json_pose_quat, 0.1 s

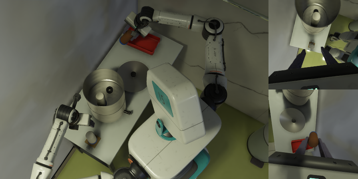R 612 -287 286, 36 13 -92, 91 17 38, 45. L 388 199 309, 2 -17 -99, -76 -64 10, 70. Base. Camera -65 289 1696, 28 -25 -93, -68 -73 -1
{"right": {"position": [0.612, -0.287, 0.286], "rotation": [0.097, 0.620, 0.760, 0.168], "gripper": 0.045}, "left": {"position": [0.388, 0.199, 0.309], "rotation": [0.072, 0.905, -0.417, 0.042], "gripper": 0.070}, "base": [0.000, 0.000, 0.000]}

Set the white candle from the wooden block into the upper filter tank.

{"right": {"position": [0.628, -0.320, 0.253], "rotation": [0.073, 0.743, 0.631, 0.210], "gripper": 0.035}, "left": {"position": [0.379, 0.210, 0.290], "rotation": [0.023, 0.922, -0.386, 0.009]}}
